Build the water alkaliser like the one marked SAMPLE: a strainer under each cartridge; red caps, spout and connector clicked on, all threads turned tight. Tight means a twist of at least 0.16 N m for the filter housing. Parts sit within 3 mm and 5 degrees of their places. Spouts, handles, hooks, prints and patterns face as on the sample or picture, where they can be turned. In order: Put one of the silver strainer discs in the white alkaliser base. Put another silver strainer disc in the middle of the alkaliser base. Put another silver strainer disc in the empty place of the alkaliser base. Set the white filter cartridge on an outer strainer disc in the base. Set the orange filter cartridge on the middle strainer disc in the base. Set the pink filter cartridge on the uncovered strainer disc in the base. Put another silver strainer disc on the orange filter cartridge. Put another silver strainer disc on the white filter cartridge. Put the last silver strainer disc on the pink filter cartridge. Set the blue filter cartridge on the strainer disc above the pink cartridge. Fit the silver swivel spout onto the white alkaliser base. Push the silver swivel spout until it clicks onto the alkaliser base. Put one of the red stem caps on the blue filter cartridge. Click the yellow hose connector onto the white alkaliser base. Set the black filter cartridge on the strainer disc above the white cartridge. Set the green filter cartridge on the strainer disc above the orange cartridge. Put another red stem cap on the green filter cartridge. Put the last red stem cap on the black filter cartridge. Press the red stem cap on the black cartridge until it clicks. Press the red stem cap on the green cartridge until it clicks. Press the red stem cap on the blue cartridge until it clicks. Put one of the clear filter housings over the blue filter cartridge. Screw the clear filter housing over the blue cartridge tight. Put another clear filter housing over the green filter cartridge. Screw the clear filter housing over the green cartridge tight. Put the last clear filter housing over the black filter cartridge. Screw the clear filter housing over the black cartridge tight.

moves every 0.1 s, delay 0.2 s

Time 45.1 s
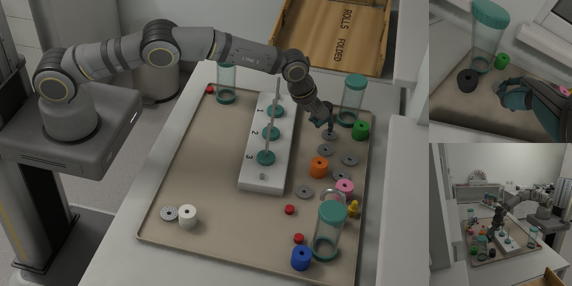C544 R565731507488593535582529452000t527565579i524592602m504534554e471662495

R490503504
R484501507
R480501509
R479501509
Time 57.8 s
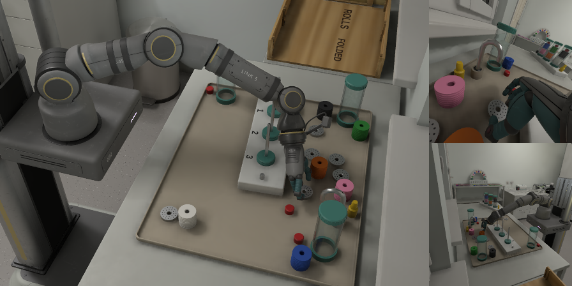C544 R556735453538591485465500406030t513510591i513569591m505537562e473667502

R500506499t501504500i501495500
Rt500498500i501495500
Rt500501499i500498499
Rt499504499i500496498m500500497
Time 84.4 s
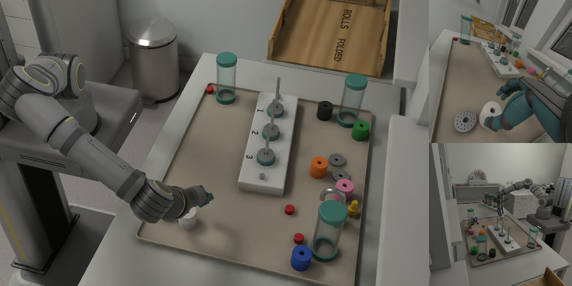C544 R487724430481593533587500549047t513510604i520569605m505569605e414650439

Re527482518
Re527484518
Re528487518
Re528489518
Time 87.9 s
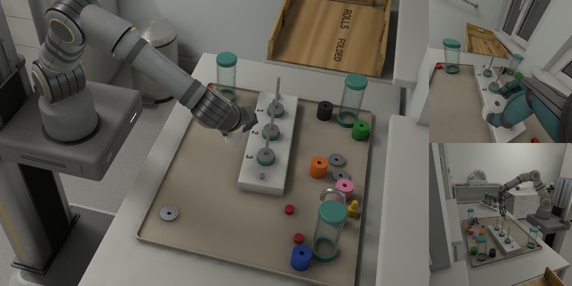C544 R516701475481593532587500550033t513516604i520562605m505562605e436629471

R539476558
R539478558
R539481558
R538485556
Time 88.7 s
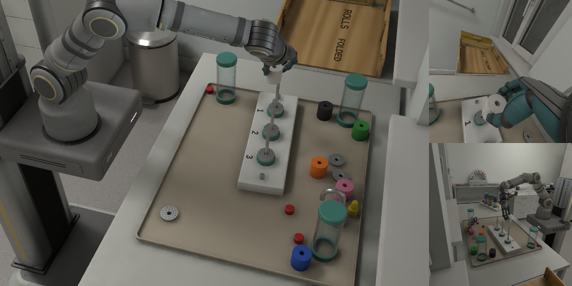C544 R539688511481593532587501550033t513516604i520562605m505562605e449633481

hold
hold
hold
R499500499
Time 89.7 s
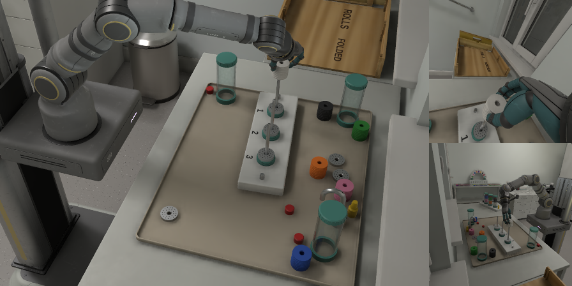C544 R542692517481593533587500550033t513516604i520562605m505562605e453636482

R499516499
R499523499
R500531499
R500538499
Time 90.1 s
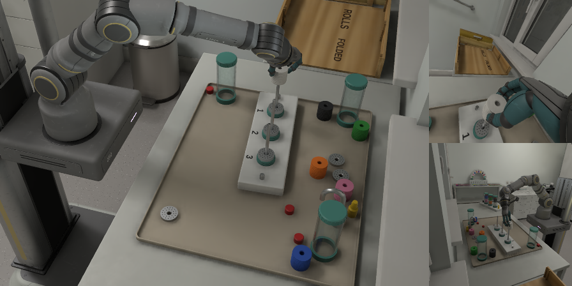C544 R542697517481593533587500550033t513516604i520562605m505562605e453637481

R500542499
R500541499t500508499i499495499m500496499
R500537499t499500500i500499500m500499500
R500528499t500499500i500501500m500501500
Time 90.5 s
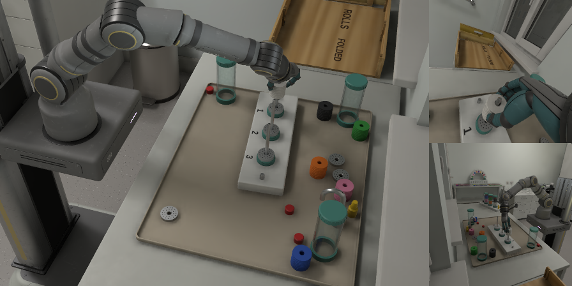C544 R542708517481593533587500550033t513516604i520562605m505562605e456639480

R499516499t500499500i500502500m500502500
Rt500499500i500503500m500503500
Rt500498500i500503500m500503500
R500500500t500495500i500506500m500505500
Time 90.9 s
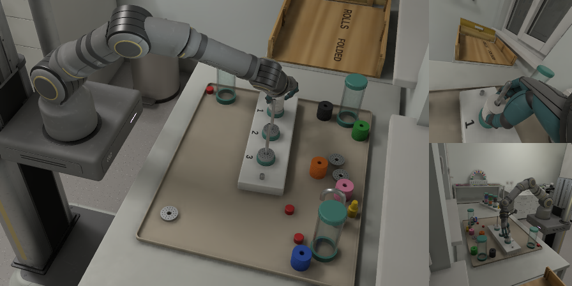C544 R542718517481593533587500550038t513514605i521564605m505564605e458643478

Ri500504500
Rt500497500
hold
R501496496
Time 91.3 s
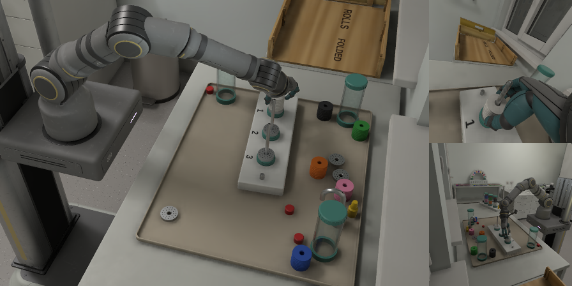C544 R542718517481593533587500550047t513510605i521569605m505569605e458643478

R505491490
R511484480
R517476469
R521469460
R524464454
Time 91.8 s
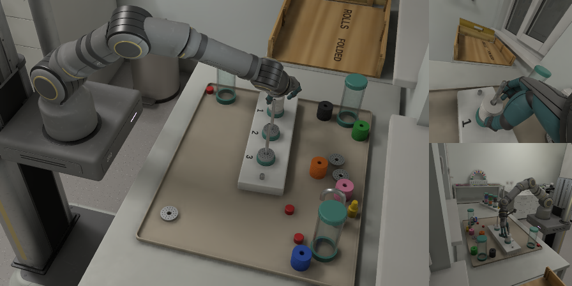C544 R544715514481593532587500550047t513510605i521569605m505569605e459644478

R524464454500501500500
R522469458500502500500
R519482461500505500500
R518499459500511500500
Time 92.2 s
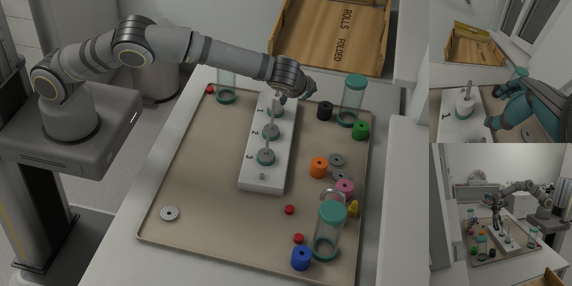C544 R552703500481593533587500549047t513510605i521569605m505569605e463651476

R518517455500518500500
R518531451500524500500
R517540451500528500500
R516545454500529499500
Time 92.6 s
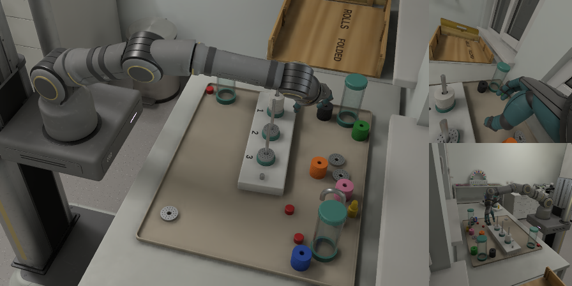C544 R558702488484593534591500541047t513510605i521569605m505569605e466657474

R513545461499526499500
R509539471499520499500
R505530482499513500500
R503517492
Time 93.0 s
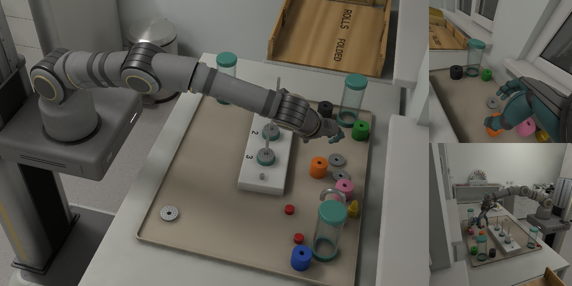C544 R564716473496592538599500511047t513510605i521569605m505569605e466660470

R501507497
hold
hold
hold
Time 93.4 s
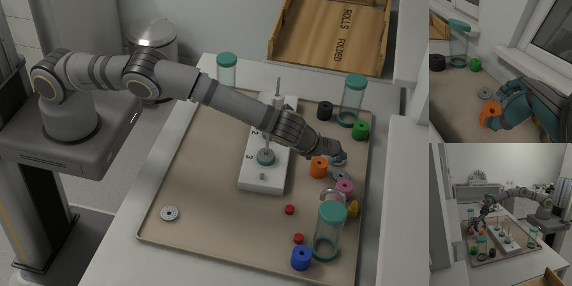C544 R566724469500593537600500499047t513510605i521569605m505569605e466663469

hold
R499506500
R499513500t500504500i499497500m500497500
R499518500t500506500i499495500m500495500
R499518500m500495500
R499512500t500505500i500495500m500495500
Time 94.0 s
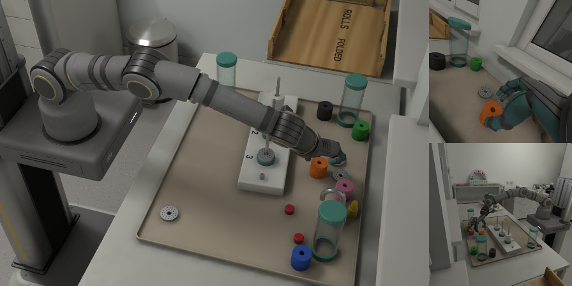C544 R566725469500593537600500499046t513510605i520569606m505569605e466663469

R500507500t500499500i500495500m500495500
R500502500i500495500m500495500
Rt500503499i500498499m500499499
Rt500511498i500497499m500498499
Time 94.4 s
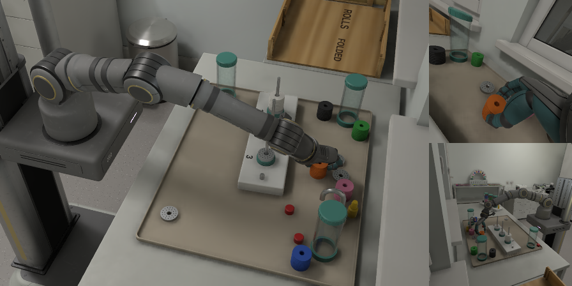C544 R565730469500593537600500499036t513515605i520563606m505563606e467665468

Rt501518497i499495499m500496498
R500495500t501518497i499493499m500494498
R499487500i499492499m500492498
R496475503500499500500i499490498
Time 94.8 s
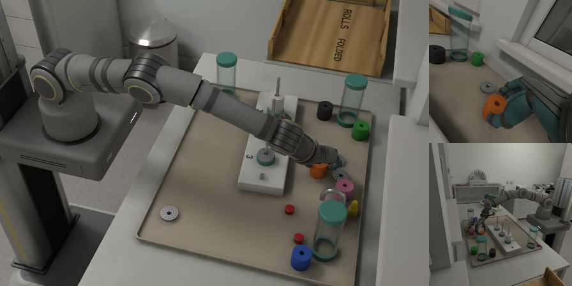C544 R565730469500593537600500499033t513516604i520563605m505562605e467665468

R491463508
R485454515500498500500
R478449522500497500500
R473449527
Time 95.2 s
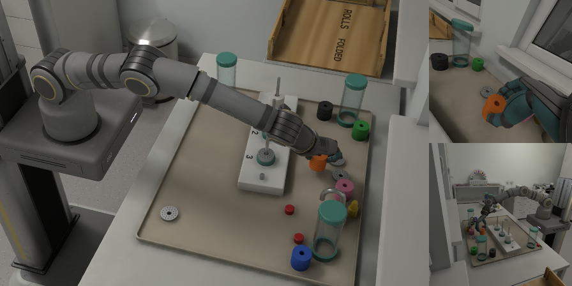C544 R564722470500593537600500500033t513516604i520562605m505562605e465660469

R469450530500497500500
R467453533501497500500
R465455534501496501500
R464460534501496501500
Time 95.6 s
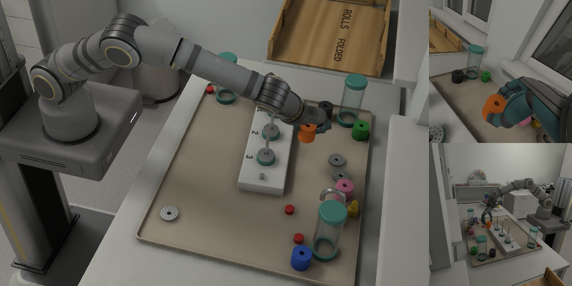C544 R555706479499593537600499503033t513516604i520562605m505561605e457644472

R465464534
R470474530500497500500
R476485523
R485495515
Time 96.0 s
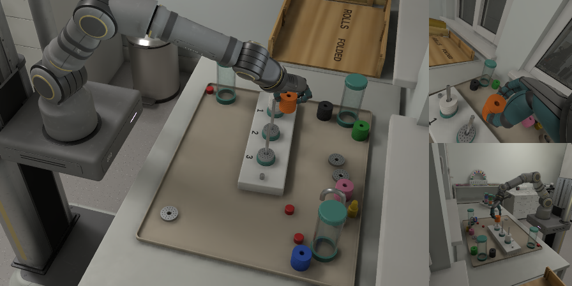C544 R543693490498593537600500506033t513516604i520562605m505561605e445631478

R492499507
hold
hold
hold
